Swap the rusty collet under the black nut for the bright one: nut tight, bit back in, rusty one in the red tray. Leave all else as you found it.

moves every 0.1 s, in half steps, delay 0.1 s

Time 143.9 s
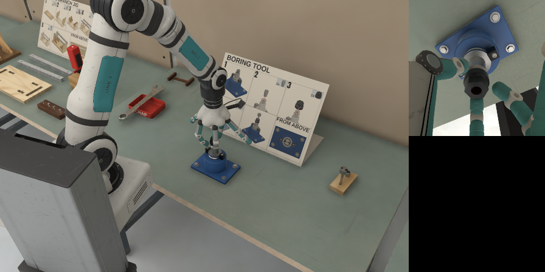C540 R498730516500600500443500418041t500472647i611464631m517523647r483523647l388464629e449591470

hold
R498502499502500499500t500501500m500499500r501499500
Rt500504500m497496500r503496500
Rt500505500r504495500
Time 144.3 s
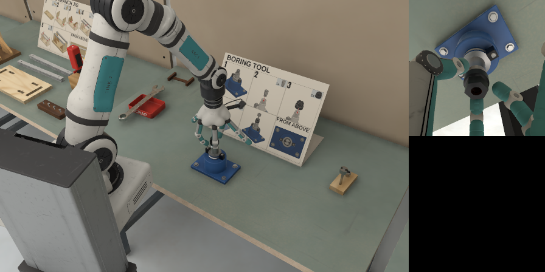C540 R497731516500600500442500418040t500472647i611464631m517523647r483523647l388464629e449591470

R501500498500498500500t500505500m497496500r504495500
R501500498500492500500t500505500m497495500r504495500
R499498498500482500500t500503500m498497500r501499500
R499498498500462500500t500503498i501499499m498497498r503496497l501500501
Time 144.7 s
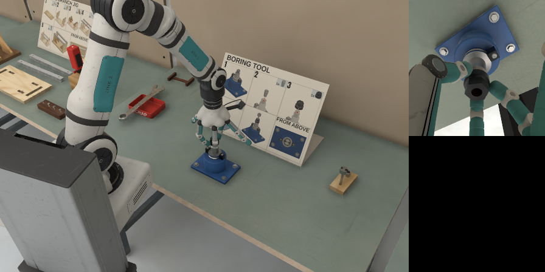C540 R497731516500600500444500417030t500478647i611464631m514519647r486518648l388464629e449591470

R501500498500442500500t500506496i498500502m497495496r505494495l503501503
R501498498500420500500t500508495i494502505m496495496r506494495l506502505
R501496498500404500500t500509496i492503506m496494497r507494496l506502505
R501496498501396498500t500509495i494502505m496493496r508493495l506502505
